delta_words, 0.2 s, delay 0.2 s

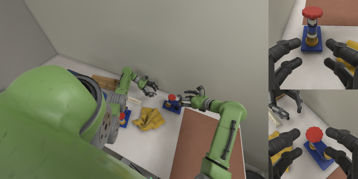R 303 553 359, -34 64 69, 89 0 45, 40, tips 18 -28 146, 18 28 147, -18 28 147, -18 -27 146. L 157 664 475, 82 41 -40, -44 0 -90, 38, tips 19 27 146, 18 -27 146, -18 -27 146, -18 27 147. Base. Head 39 53. Camera 1648, 0 80 60, 100 0 0

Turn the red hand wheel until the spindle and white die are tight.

done
